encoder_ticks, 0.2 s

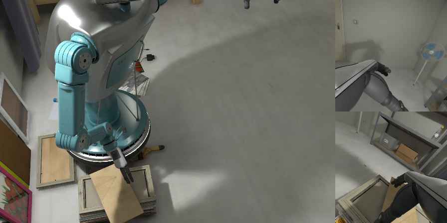R joints 36 30 -106 82 -34 -82 160, 295 -198 262, 20 14 -97, 79 -61 7, 96, tips 15 -12 123, 21 106 124, 4 106 125. L joints 142 53 -72 122 63 -97 136, 631 214 1023, 67 -47 -57, -57 -82 1, 96, tips 15 12 123, 21 -106 124, 4 -106 125. Torso joints 17. Camera 930 -841 1645, -36 56 -74, 85 53 -1
2453,2388,837,2987,1664,1116,3866,96,15,-12,123,21,106,124,4,106,125,3669,2656,1228,3438,2761,947,3596,96,15,12,123,21,-106,124,4,-106,125,17

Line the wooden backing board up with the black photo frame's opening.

2417,2336,852,2873,1649,1161,3890,96,15,-12,123,21,106,124,4,106,125,3668,2656,1228,3438,2761,947,3596,96,15,12,123,21,-106,124,4,-106,125,17
